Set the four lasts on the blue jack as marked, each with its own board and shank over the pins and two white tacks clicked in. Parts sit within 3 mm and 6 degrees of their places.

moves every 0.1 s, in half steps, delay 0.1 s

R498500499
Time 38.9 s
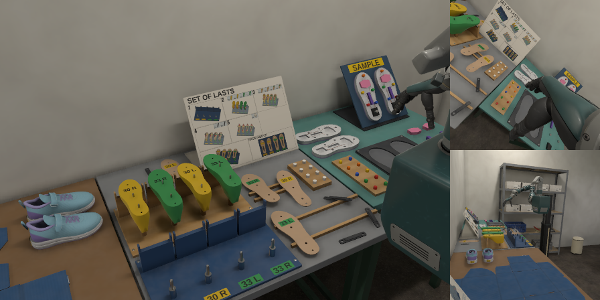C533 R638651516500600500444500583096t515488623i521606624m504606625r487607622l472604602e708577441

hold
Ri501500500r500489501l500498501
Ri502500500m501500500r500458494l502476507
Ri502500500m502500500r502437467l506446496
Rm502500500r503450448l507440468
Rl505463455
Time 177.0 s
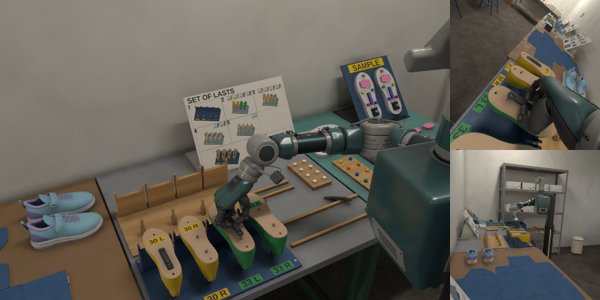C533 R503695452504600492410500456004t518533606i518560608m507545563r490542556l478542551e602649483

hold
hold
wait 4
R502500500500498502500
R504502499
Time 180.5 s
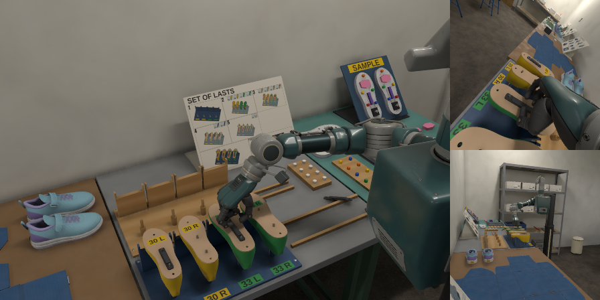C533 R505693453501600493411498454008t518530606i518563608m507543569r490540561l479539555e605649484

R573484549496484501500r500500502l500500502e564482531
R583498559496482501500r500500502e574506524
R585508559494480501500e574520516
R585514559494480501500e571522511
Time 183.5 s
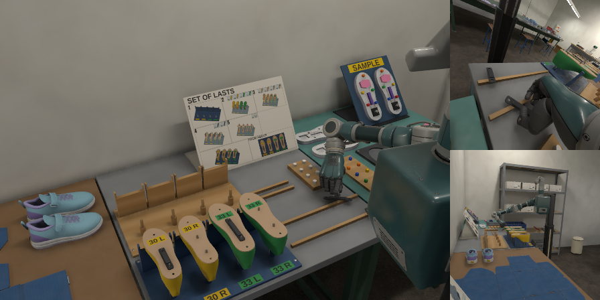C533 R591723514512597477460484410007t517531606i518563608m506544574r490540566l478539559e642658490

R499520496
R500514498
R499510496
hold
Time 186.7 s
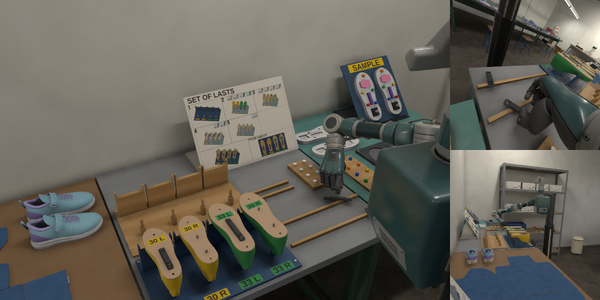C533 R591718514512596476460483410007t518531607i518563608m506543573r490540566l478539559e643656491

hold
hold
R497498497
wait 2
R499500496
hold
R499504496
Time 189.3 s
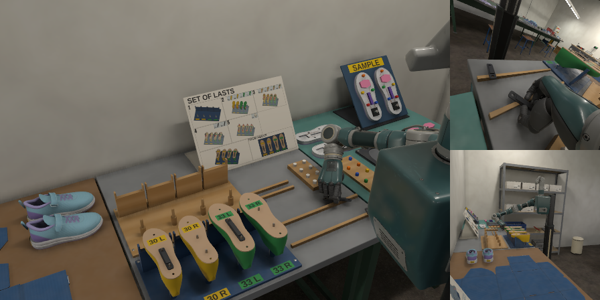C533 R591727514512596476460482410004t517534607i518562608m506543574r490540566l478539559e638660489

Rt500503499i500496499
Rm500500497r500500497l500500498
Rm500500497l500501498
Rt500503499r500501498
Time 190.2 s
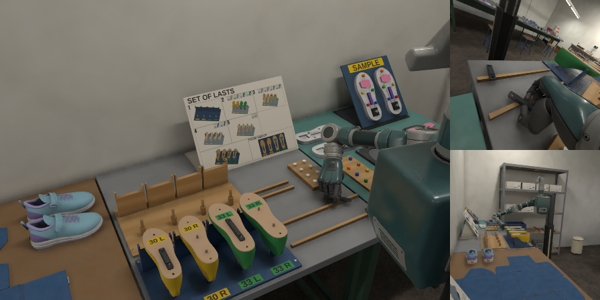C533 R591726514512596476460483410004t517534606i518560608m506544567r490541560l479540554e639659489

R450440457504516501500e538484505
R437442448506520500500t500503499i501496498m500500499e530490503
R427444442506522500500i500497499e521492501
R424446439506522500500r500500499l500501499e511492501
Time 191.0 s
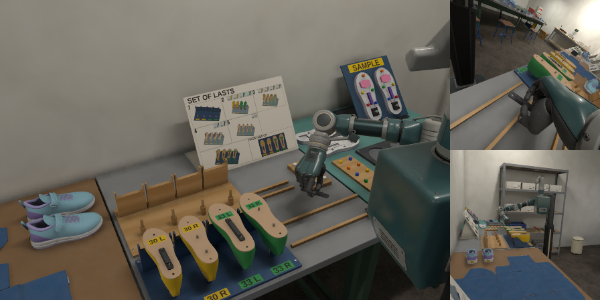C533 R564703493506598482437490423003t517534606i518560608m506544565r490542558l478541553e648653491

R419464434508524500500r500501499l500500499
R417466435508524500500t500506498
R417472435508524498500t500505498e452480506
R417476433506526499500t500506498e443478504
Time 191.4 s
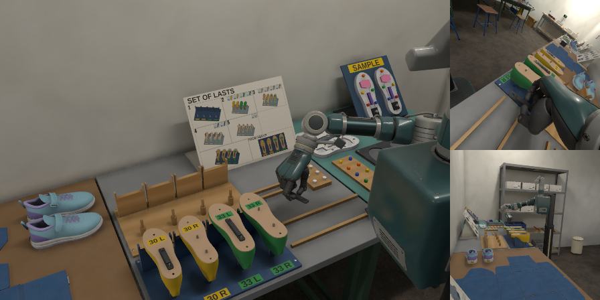C533 R546695479504599487424495435004t517534606i518560608m506545563r490543557l478541551e641651492

R419486436506524499500i501493496r500500499e440480501
R427496440508522498500
R448510458506516499500
R471522476502508501500
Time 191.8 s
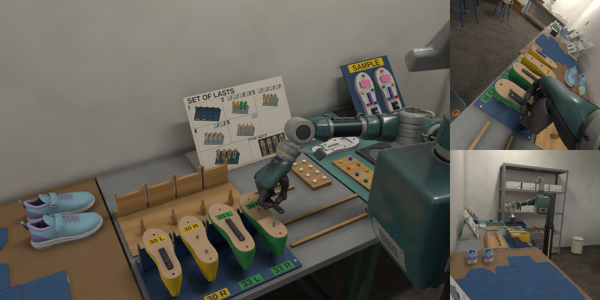C533 R529691466505600491414500449004t518534606i518560608m506545563r490543556l478541551e628646493

R489520490500504502500t500504498i501494497
Rt500502499i501496498
Ri501497498m500499501r500499501l501500501
Rm500499502r500499502l501500502
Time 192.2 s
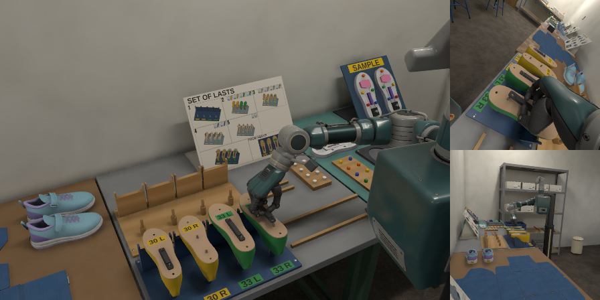C533 R525695463504600492412500453004t517534606i518560608m506545563r490543556l478541551e625647492

Rm500499503r500499503l501499502
R501502498503498503500
R501504498508498508500
R503506497511496510500
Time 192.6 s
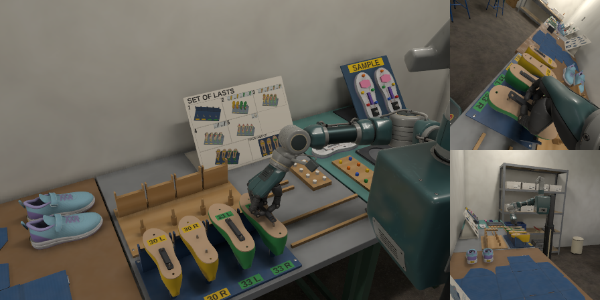C533 R525695463503600493412499452003t517534606i519560608m506544566r490542559l479541553e625648492

R503506497509496510500
R501508498506498509500
R499510496
R499512496
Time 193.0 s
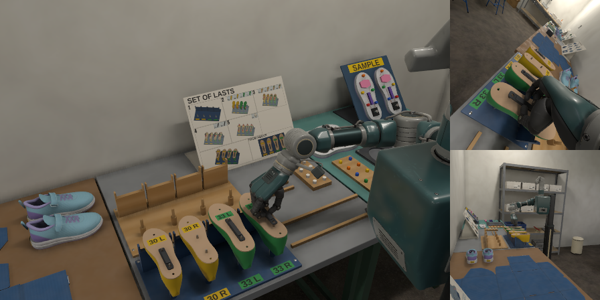C533 R526696463495600500413496450003t517534606i519560608m506544566r490542559l479540553e628649492

R500510498
R500510498
R500510498
R500506498
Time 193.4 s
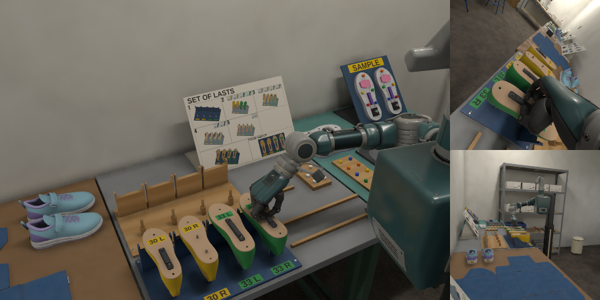C533 R525699463495600500413496450003t517534606i519560608m506544566r490542559l479540553e628650492

hold
R500500498l500500501
hold
Rm500500501
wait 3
Rt500501500i500498499
Rt500501500i500499500
Rt500499500i500501500
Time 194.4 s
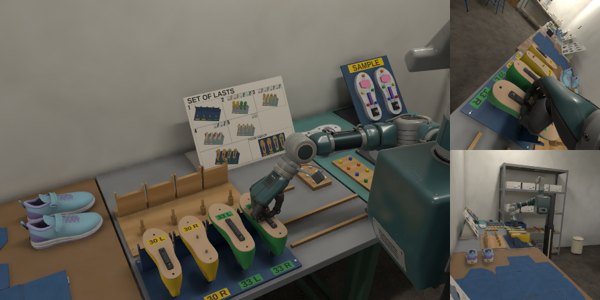C533 R526699463495600500413496450004t517534607i518560607m506544567r490542559l478540554e628651491

Rt500498500i500502500
Rt500497500i500503500
Rt500497500i500503500
Rt500497501
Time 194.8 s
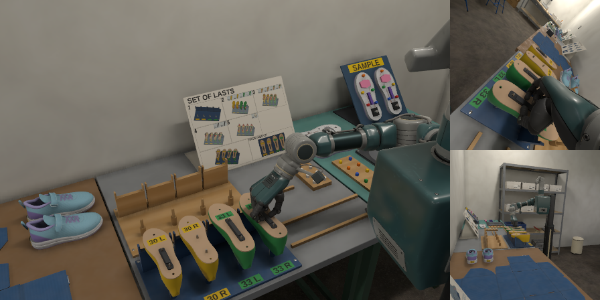C533 R526699463495600500413496450007t517532606i518563608m506544567r490542559l478540554e628651491

hold
R500492498t500498501
R500476498t500498500
R508466500t500501499i499499500m500500506r500499504l500499503
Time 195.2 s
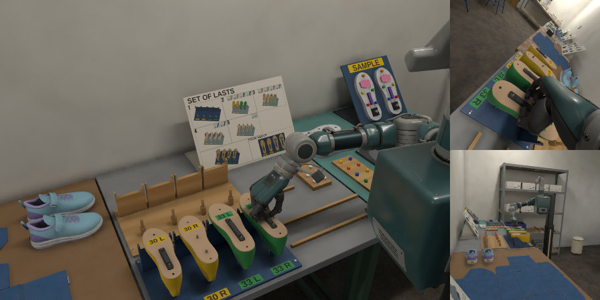C533 R526698463495600500413496450010t517529607i518564608m506544567r490542559l478540554e628650492

R526468506502502500500
R549480514502504501500m500500506
R574496522505506503500t500501500m500500502r500500502l501500502
R589510526505506503500m500500501r500500502
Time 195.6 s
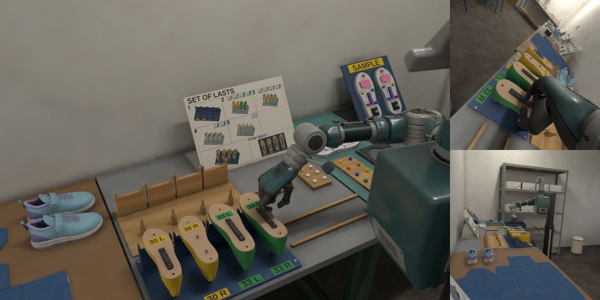C533 R533692465494600501412496452008t517531606i518563608m506544574r490541563l478539557e634647493

R593518525505506503500l500500502e604502494
R591522526505508503500r500500502e604502486
R589524526505508503500r500499501l500500501e602502478
R589528526504508501500r500499501
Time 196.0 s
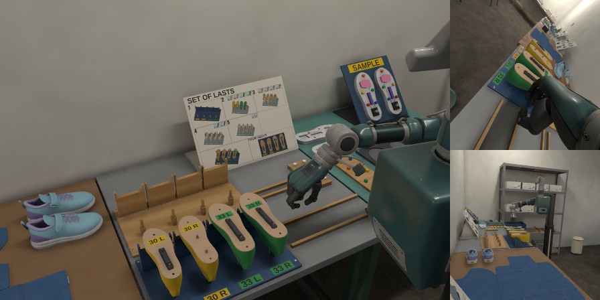C533 R554696472491599506410495457007t517531606i518563608m506544574r490541565l478539559e657648492

R589530526504506501500
R589530526504506501500
R589530526505508503500
R589532526507508502500
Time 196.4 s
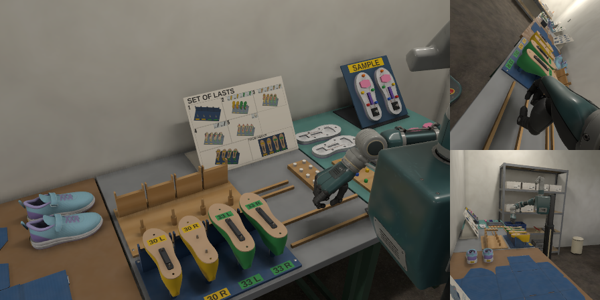C533 R574703479490599510408494462007t517531606i518563608m506544574r490540566l479539559e679649484

R589534526506506500500
R587534525504506501500
R586534527504508501500e565480448
R585534526506508500500
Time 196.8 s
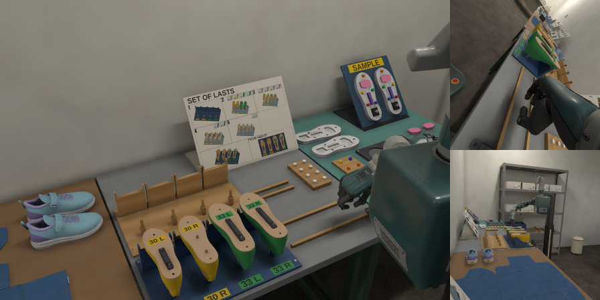C533 R593710485489598514406494467007t517531606i518563608m506544574r490540566l479539559e697647472

R581530525507506502500
R569526519504506501500
R547520515
R527512508502502500500
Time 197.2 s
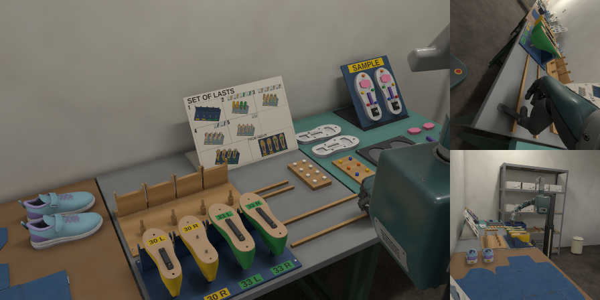C533 R610717490488598518404494471007t517531606i518563608m506544574r490540566l479539559e708644461

hold
hold
R498500499500500500500
hold
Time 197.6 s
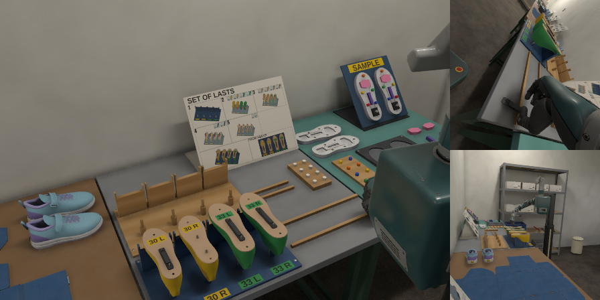C533 R612718491488597519404494472007t517531606i518563608m506544574r490540566l479539559e709643459

hold
R497510497
R497524497
R497534497
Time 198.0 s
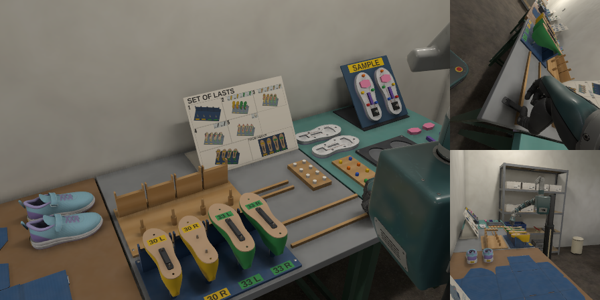C533 R612719491488597519404494472007t517531606i518563608m506544574r490540566l479539559e709644459

R497536497
R499530496500502500500
R500520498
R500512498
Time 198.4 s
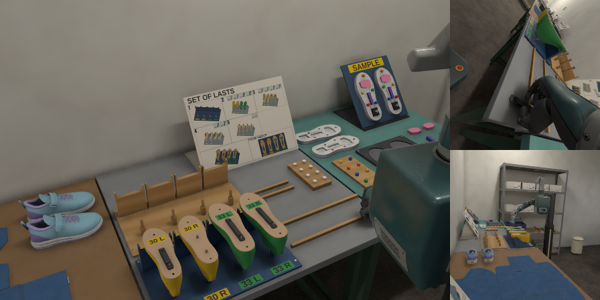C533 R612726491488597519404494472007t517531606i518563608m506544574r490540566l479539559e708647460

hold
R497500497
Rt500502500i500497500
Rt500505500i500495500
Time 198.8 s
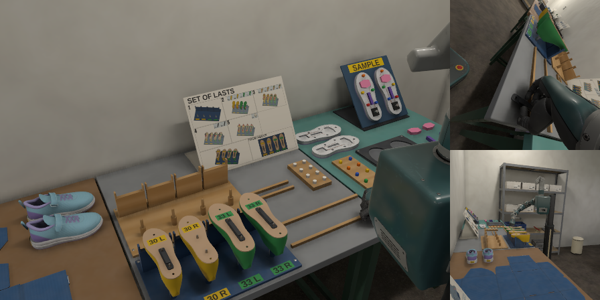C533 R612728491488597519404494472007t517531606i518563608m506544574r490540566l479539559e707647460

Ri501495500
Rt500499500i500499500
Rt500500499i500498499
Rt501502498i501497498m500500498r500500498l500500498
Rm500500497r500500497
Rt501504499i501496498m500500497l501500497
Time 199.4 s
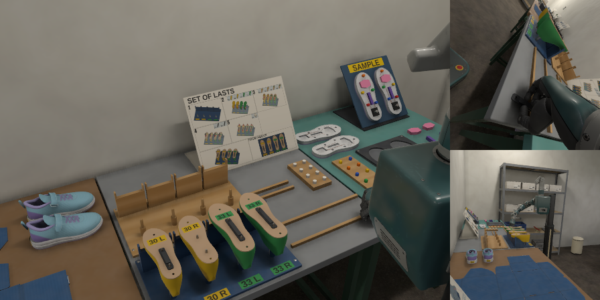C533 R612728491488597519404494472004t517533606i518560608m506544573r490540566l478539559e707647460

Rt500504499m500500497r500500497
Rm500500497l501501498
Rm500500497r500501498l500501498
R498498499
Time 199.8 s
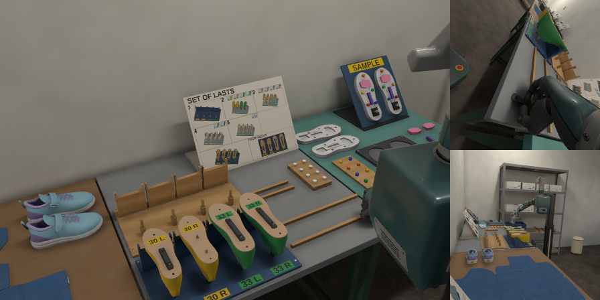C533 R612728491488597519404494472004t518533606i519560608m506544569r491540562l479540556e707647460

R498492499
R498484499
R499474496r499501499
R499470496
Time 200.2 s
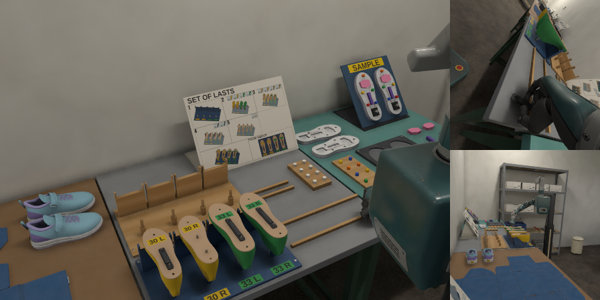C533 R612726491488597519404494472004t518533606i519560608m506544567r491541561l479540555e707647460

R498472499
R498478499
R500486498
hold
